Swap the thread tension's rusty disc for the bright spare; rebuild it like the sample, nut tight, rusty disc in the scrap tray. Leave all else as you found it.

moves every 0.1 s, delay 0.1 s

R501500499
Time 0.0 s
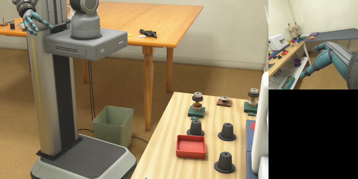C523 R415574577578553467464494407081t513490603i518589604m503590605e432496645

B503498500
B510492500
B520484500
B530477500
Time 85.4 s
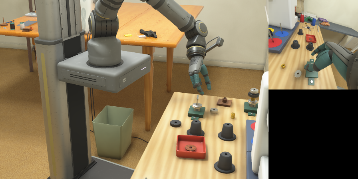C523 R560612521542586470441501419023t513512605i513560605m505537562e491527551

R542513495492487487500t500502500
R536525495493490490500t500504499i500496499m500500499
R526535495496493493500t500502500i499500500m500500499
R517537496t500503500i500498500e520531488
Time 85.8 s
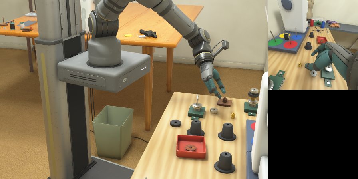C523 R572618519555578469451500413019t513516604i513559605m505537562e498534548

R510534497t500506499i501495499m500500498
R505523498t499500500i500502500m500500501
hold
Ri499504501
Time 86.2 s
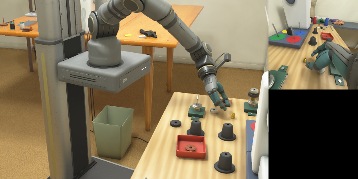C523 R575626518557577470452501412018t513518604i513560605m505536562e501540546

Rt500499500
hold
hold
R508502493499500500500
R515504487
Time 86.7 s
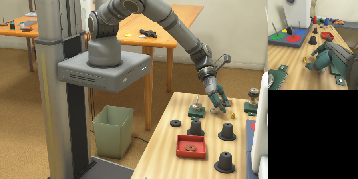C523 R575627518557577470452501412019t513517604i513562606m505537563e502541546

R516510487
R512513491
R506511495
hold
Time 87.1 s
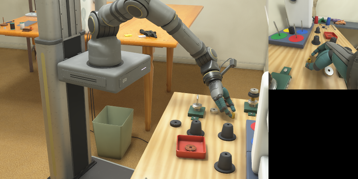C523 R580630515556577469452500412019t513517604i513562606m505537563e505545545

hold
hold
hold
R500500500t500502500i500496500
Rt500505500i500494500
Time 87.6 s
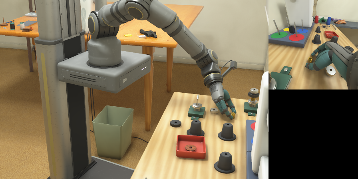C523 R580631514557576469452500412019t513517604i513561606m505537563e505546545

Ri500494500
Rt500504500i500494500
Rt500503500i500494500
Rt500503500i500494500
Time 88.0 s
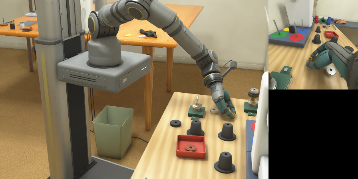C523 R580631515557576469452500412010t513522604i513553606m505537563e505546545

Rt500504500i501494500
Ri501494500
Rt500504500i501493499
Rt500501500i500496499
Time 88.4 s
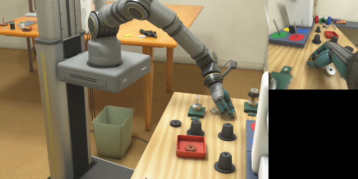C523 R580631515557576469452500412005t513525604i513548606m505537563e505546545

Rt500506498i501494497m500500499
Rt501510497i502491496m500500497
Rt501512496i502490496
Rt501511497m500500497
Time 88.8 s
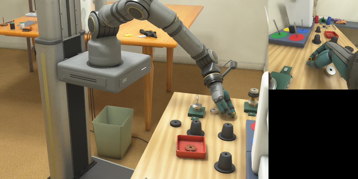C523 R580631515557576469452500412003t513526604i514546605m505537560e505546545

Rm500500497
R500499500
R500497500m500500497
R500495500
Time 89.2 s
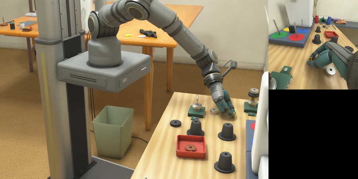C523 R580631515557576469452500412003t513526604i514547605m505537557e505546545

R500493499
R499492499m500500498
R499489500
R500482500
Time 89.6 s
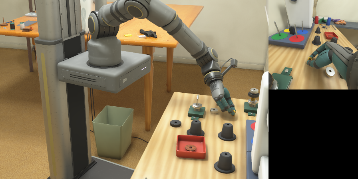C523 R580628514557576469452500412003t513526604i514547605m505537555e504544546

R500474500500501500500m500501498
R498463501e487479505
R492454502500503500500e482473507
R477454506500505500500
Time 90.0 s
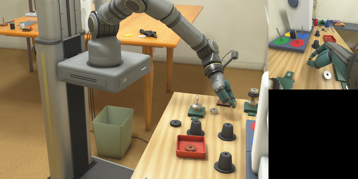C523 R580620515556576469452500413004t513526604i514547605m505538553e502540547

R462462512500509500500
R448475516500511500500
R442487518500513500500
R443497517500512501500e477477514
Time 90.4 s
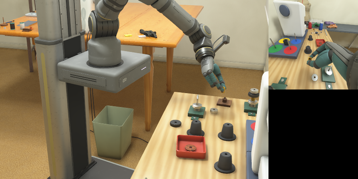C523 R565608519553576463443500418004t513526604i514547605m505538553e492527552

R450503515500511501500e482484510
R464509511501508501500
R478513507
R490512503
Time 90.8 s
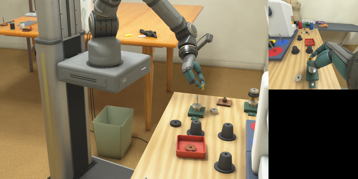C523 R553610523549576458435500424004t513526604i514547605m505538553e488523554

R496508501500501500500
R499504500500501500500
hold
R500500500
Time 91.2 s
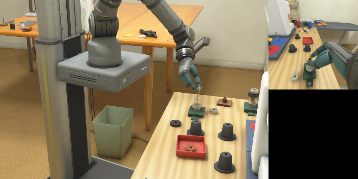C523 R551612523549576458434500425004t513526604i514547605m505538553e489524554

Rt502511497
hold
R499501499
R499502498
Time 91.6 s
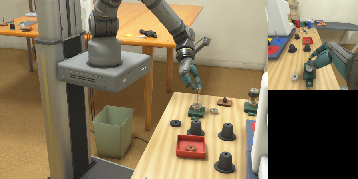C523 R551612523548577458434500425003t514526604i514547605m505538553e489524554

hold
R500503499
R500503499
R500504500
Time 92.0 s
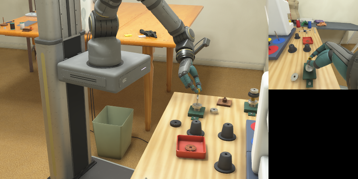C523 R551613523548577458434500425003t514526604i514547605m505538553e489524553

R500504500
R500506500
R500510499
R500515499
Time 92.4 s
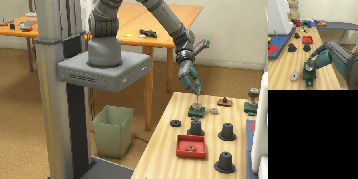C523 R551615523548577458434500425003t514526604i514547605m505538553e490526552

R500518500
R500518500
R500515500
R500512500
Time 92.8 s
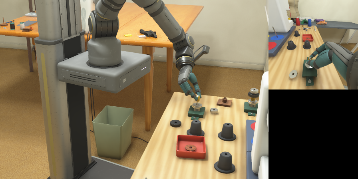C523 R551621523548577458434500425003t514526604i514547605m505538553e493529550

hold
R500504500
hold
hold
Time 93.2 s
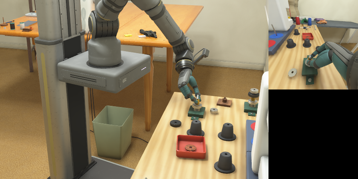C523 R551622523549577458434500425003t514526604i514547605m505538553e494530549

hold
Rt501508498i501493498
Rt500503499i500497499
Rt500499500i500500499
Rt500498500i500501500
